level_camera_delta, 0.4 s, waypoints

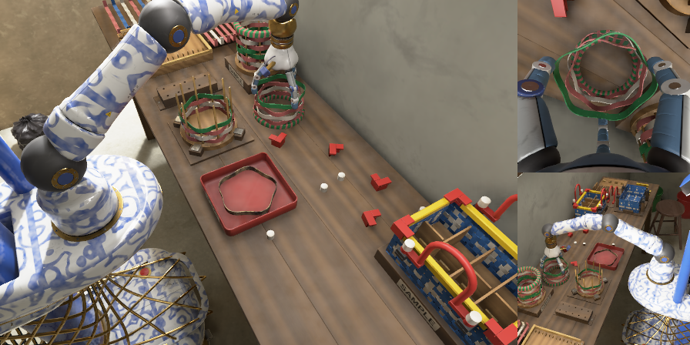R 54 665 860, 0 100 0, -48 0 88, 138, tips 0 -80 146, 66 36 148, -67 37 147. Base. Camera 757, -1 77 63, 100 1 0

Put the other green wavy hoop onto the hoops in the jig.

R490420490500501500485t500516504i470485503m530485504 B500500500
